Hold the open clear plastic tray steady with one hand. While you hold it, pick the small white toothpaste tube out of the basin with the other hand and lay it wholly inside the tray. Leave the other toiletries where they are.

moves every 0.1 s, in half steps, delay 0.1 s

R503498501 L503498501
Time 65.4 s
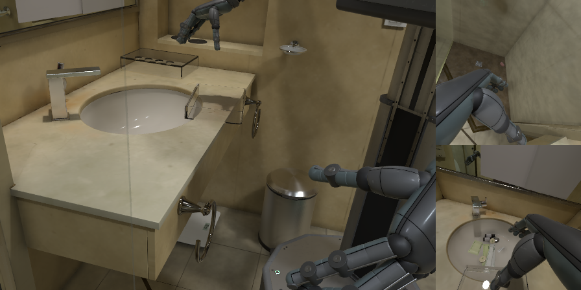C527 R485566567483593468408496538114t518487647i525624648m505625649r485625645l467623622e547476644 L528564329423546545525458587114t518513647i525376648m505376649r485375645l467377622e653559357

Rt500503501i500496501m500496500r500496500l500497501 L500498504495502498500t500497501i500504501m500504500r500504500l500503501
R498500501502498499500t500507501i500493501m500493500r500493500l500495503 L498498510488504497500t500493501i500507501m500507500r500507500l500505503
R496500502t500510501i500491500m500490500r500490500l500493504 L492498517477508493500t500490501i500509500m500510500r500510500l500507504
R495502503501496497500t500511500i500490500m500489500r500490500l500494503 L489498525467512491500t500489500i500510500m500511500r500510500l500506503
R493504503503494497500t500510500i500490500m500489500r500489500l501494503 L486496531462516489500t500490500i500510500m500511500r500511500l501506503
R491504504505494496500t500510500i500490500m500489500r500489500l500495502 L485498533458516486500t500490500i500510500m500511500r500511500l500505502
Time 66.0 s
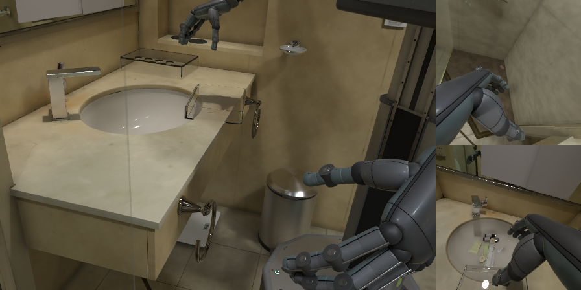C527 R484566567484593468407496537098t518498648i525613649m505614649r485614645l467615627e547476643 L527564332427553542527466590098t518502648i525387649m505386649r485385645l467385627e650560359

R490504502505494496500t500511500i500490500m500490500r500489500l500494502 L484498536457516487500t500490500i500510500m500511500r500511500l500506502
R490504502505492496500t500511500i500490500m500489500r500490500l500492502 L483498539457518487500t500489500i500510500m500511500r500511500l500508502
R488504503505492496500t500510500i500489500m500489500r500490500l500490501 L483498539457518489500t500490500i500511500m500511500r500511500l500510501
R488502503506490495500t500509500i500489500m500489500r500489500l500490500 L483498541459520488500t500490500i500511500m500510500r500511500l500510500
R489502501507490492500t500509500i500489500m500489500r500489500l500490500 L482498541459520488500t500491500i500511500m500511500r500511500l500510500
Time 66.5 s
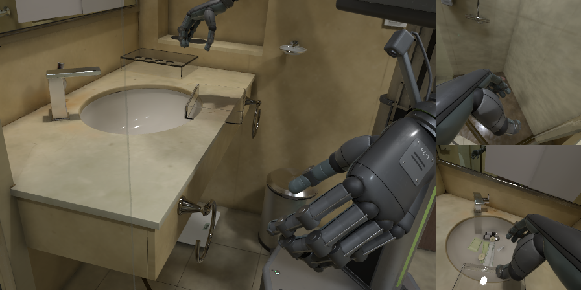C527 R481568568489595470405499532065t518514648i525597649m505597649r485597645l468603630e545474643 L524564339437571531537492593065t518486648i525403649m505404649r485403645l467397630e641567368

R492502502507490492500t500509500i500495500m500495500r500495500l500490500 L482498543459522488500t500491500i500505500m500505500r500505500l500510500
R492502502508490494500t500508500i500495500m500495500r500495500l500495500 L482498543460522490500t500492500i500505500m500505500r500505500l500505500
R494502501508490494500t500502499i500496499r500496500l500495500 L483498545460524490500t500497500i500504500m500503500r500503500l500505500
R496500500508490494500t501514497i500489498m500493499l500496500 L483498545461526492500t500501500i500501500m500501500r500503500l500504500
R497502499508492494500t500501500i500499500m500498500l500497500 L481500546463528491500t500493498i500505499m500503499
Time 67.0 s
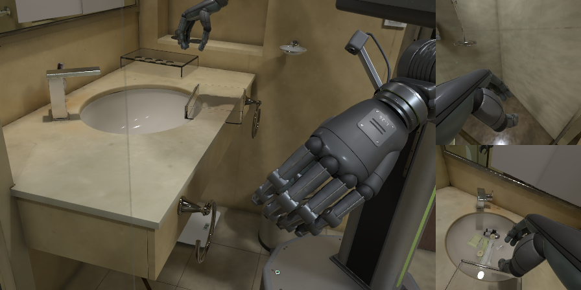C527 R479569569495597475403502525041t518526648i525585649m505585649r485586645l468590630e542473641 L520565347447583517551515585041t518474648i525415649m505415649r485414645l467410630e632572380

R497502499506492495500t500507499i500497500m500498499 L482500548464528493500t500498500i500501500m500501500l500501500
R498504496506492495500t499495501i500504501m500502500 L480500549465530492500t500495499i500504499
R499504498506492495500 L483500550465532492500t500502500i500498500
R501506497506492495500 L481500550468534493500t500501500
R501506497506492495500 L481502550469536494500
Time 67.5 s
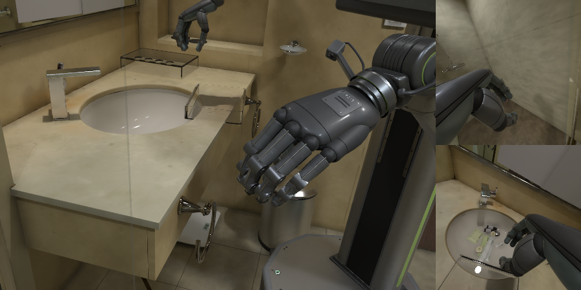C527 R478570569501598480402505519036t518529647i525582649m505583649r485584645l468587630e541477641 L516565356455589504568531566035t518470647i525419649m505416649r485416645l467413630e625576393

R501508497505492496500 L481502550472536495500
R501508497504492494500 L484502551472538495500
R503510497504492494500 L482502552474540496500
R503510497504492494500 L482502552474540496500
R503512497504492494500 L482504552477542497500
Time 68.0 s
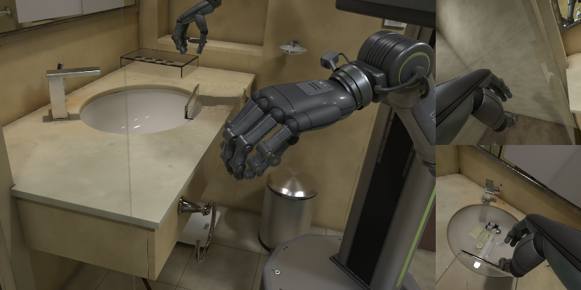C527 R478573568506598483401509514038t517528648i525583649m505584649r485584645l468587630e542483641 L512566367459591496584540537038t518472648i525416649m505416649r485416645l467413630e621578402

R503514497502492495500 L482504552479542498500
R503516497501492493500 L482504552481544498500
R505516496501492493500 L482504552482544499500
R505516496500492491500 L483504550482544499500
R505518496500492491500 L484506551485546500500
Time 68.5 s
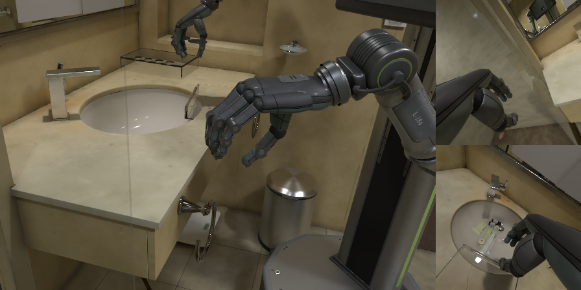C527 R478576568512598486401514508038t517528648i525583649m505584649r485584645l468587630e544490641 L508567378459591493591541504038t518472648i525416649m505416649r485416645l467413630e617578406

R505520496500492491500 L482506552487546500500
R505522496498494492500 L482506552487546501500
R505522496498494490500 L482506552488546503500
R505524497498494490500 L482508552490546502500
R505524496498492490500 L480506553492548502500
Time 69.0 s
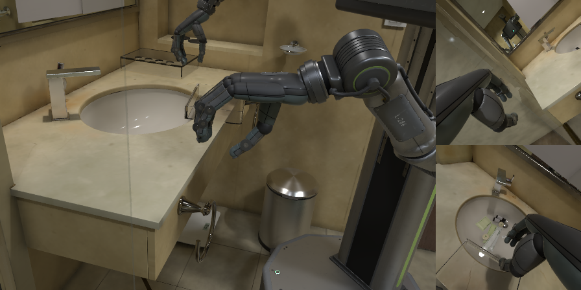C527 R479581567520597486402520503038t517528648i525583649m505584649r485584645l468587630e545499640 L504569389457590496586540469038t518472648i525416649m505416649r485416645l467413630e613577406

R505528497496494491500 L480508553493548503500
R505530497496494491500 L480508553495548503500
R504534498494494492500 L479508556495548504500
R505536497494494492500 L479508556497548503500
R504538500495496494500 L478510557500548504500
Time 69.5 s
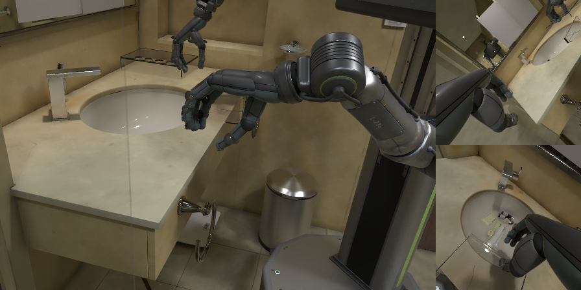C527 R480587566527595485404527498038t517528648i525583649m505584649r485584645l468587630e547508638 L499571401455589506570539440038t518472648i525416649m505416649r485416645l467413630e606574406

R504538500496498495500 L477510555501548506500
R504536500495498498500 L474510554503548505500
R504534498 L473510552504548505500
R504532500496500502500 L473510552506548504500
R504530500496500502500 L473510552509546505500
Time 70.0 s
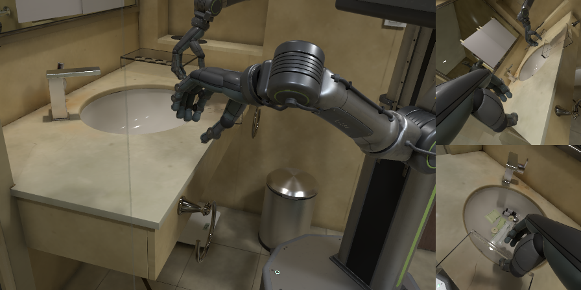C527 R480595566531593481405531494038t517528648i525583649m505584649r485584645l468587630e550517636 L493573413456588521543541420038t518472648i525416649m505416649r485416645l467413630e596569405

R504526500497500503500 L472510550509546505500
R503522501497500503500 L473508547511546504500
R503518501 L475506542511540504500
R504516500 L481504535510534502500
R504510498499500503500 L488502526508524503500
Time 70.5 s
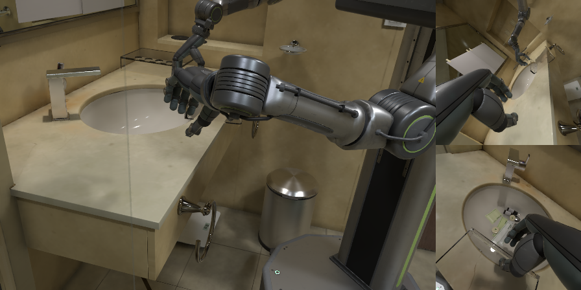C527 R480601566530593479405529494038t517528648i525583649m505584649r485584645l468587630e554524634 L487576425464584540514547413038t518472648i525416649m505416649r485416645l467413630e583561403

hold
hold
L504498500500500500500
hold
hold
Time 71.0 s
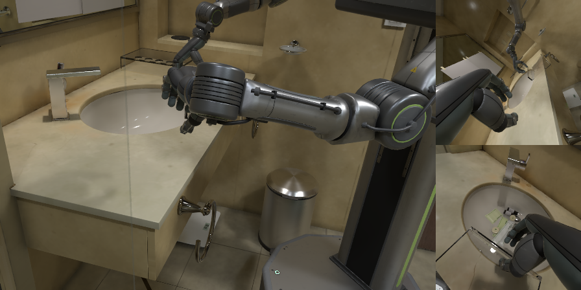C527 R481603566529593479404528493038t517528648i525583649m505584649r485584645l468587630e555525634 L486576428468583546504550414038t518472648i525416649m505416649r485416645l467413630e578557402

hold
L502498499
R504496500 L504498498
L504496498
R504494500
R504496498
L504498500
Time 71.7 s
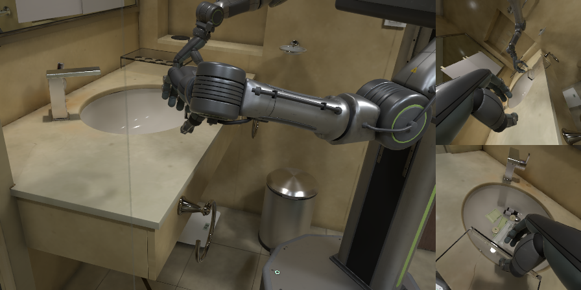C527 R481603566529593479404528493038t517528648i525583649m505584649r485584645l468587630e555525634 L486576428468583546504550413038t518472648i525416649m505416649r485416645l467413630e578557402

hold
hold
R502510499t500501500i500498500m500499500r500498500l500498500
R504526500i500499500r500496500l500495500
R504542500t501508499i500496499l500496500
R504548500t500500501i500499500r500499500l500499500
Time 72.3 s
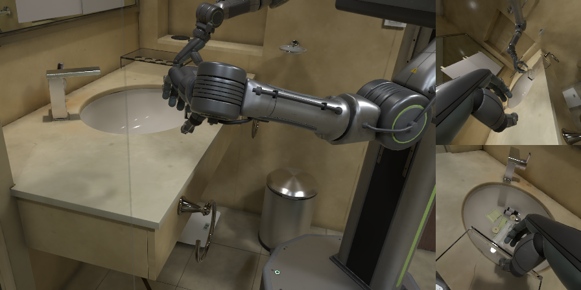C527 R481604566529593479404528493036t518529648i525582649m505583649r485582645l467585630e556527633 L486576428468583546505550413038t518472648i525416649m505416649r485416645l467413630e579557403

R504544498498500501500t500502500i500498500m500497500r500499500l500499500
R504538498t501509498i500495499
R502532499t500501500i500499500m500500501
R503526501t500500501m500501500
R503516501t499495501m500499500
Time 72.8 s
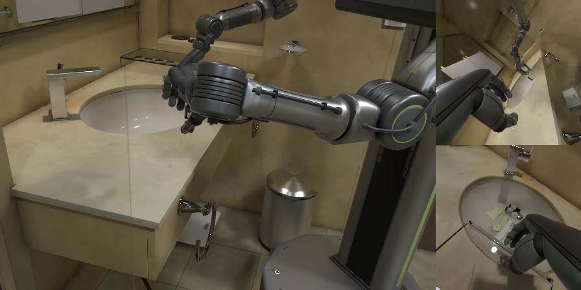C527 R481614566529593478404528493024t519537647i525577648m505581649r485580645l467582630e560536629 L486576428468583546505550413038t518472648i525416649m505416649r485416645l467413630e579557403

hold
hold
Rt500502500i500499500r500498500l500498500
Rt500505500i500496500m500496500r500495500l500495500
Rr500495500
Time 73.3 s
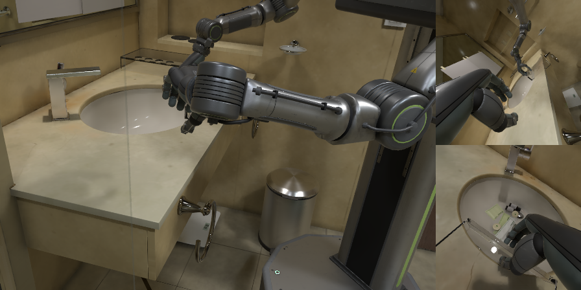C527 R481616566529593478404528493028t518533648i525579649m505580649r485579645l467581630e560538627 L486576428468583546505550413038t518472648i525416649m505416649r485416645l467413630e579557403

Rt500504500i500496500m500496500r500495500l500495500
Rt500503500i500496500m500496500r500495500l500495500
Rt500503500i500496500m500496500r500495500l500495500
Rt500504500i500496500m500496500r500495500l500495500
Rt500504500i500496500m500496500r500495500l500495500
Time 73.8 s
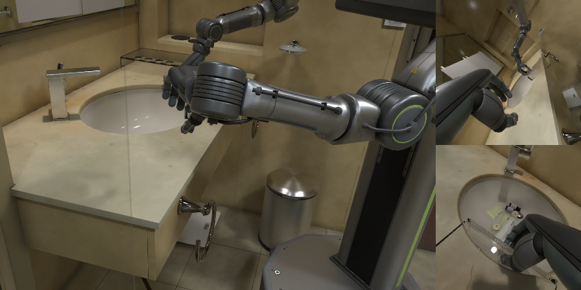C527 R481616566529593478404528493016t518539648i525572649m505573649r485570645l467573630e560538627 L486576428468583546505550413038t518472648i525416649m505416649r485416645l467413630e579557403

Rt500504500i500501500m500496500r500495500l500495500
Rt500504500i500501500m500495500r500495500l500495500
R504498498t500504500m500495500r500495500l500495500
Rt500501500i500499500m500499500r500499500l500500499
Rt501513496i500492498m500497498r500501499l500502500
